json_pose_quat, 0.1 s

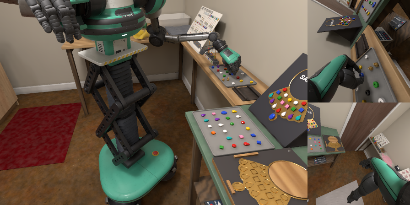R 342 -377 1241, 0 0 -100, 100 0 0, 96, tips 15 -12 123, 21 106 124, 4 106 125, -13 107 122, -28 104 102. L 382 475 844, 22 36 -91, -90 43 -4, 4, tips 15 -33 124, 16 -60 125, 6 -44 70, -10 -41 63, -21 -40 56. Base. Camera 780 -553 1334, -59 59 -55, 73 69 -4
{"right": {"position": [0.342, -0.377, 1.241], "rotation": [0.002, -0.707, -0.707, 0.001], "gripper": 0.096, "thumb": [0.015, -0.012, 0.123], "index": [0.021, 0.106, 0.124], "middle": [0.004, 0.106, 0.125], "ring": [-0.013, 0.107, 0.122], "little": [-0.028, 0.104, 0.102]}, "left": {"position": [0.382, 0.475, 0.844], "rotation": [0.194, -0.523, 0.824, 0.096], "gripper": 0.004, "thumb": [0.015, -0.033, 0.124], "index": [0.016, -0.060, 0.125], "middle": [0.006, -0.044, 0.070], "ring": [-0.010, -0.041, 0.063], "little": [-0.021, -0.040, 0.056]}, "base": [0.000, 0.000, 0.000]}

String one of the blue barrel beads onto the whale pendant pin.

{"left": {"position": [0.367, 0.486, 0.853], "gripper": 0.000, "thumb": [0.015, -0.036, 0.123], "index": [0.016, -0.056, 0.124], "middle": [0.006, -0.044, 0.069]}}
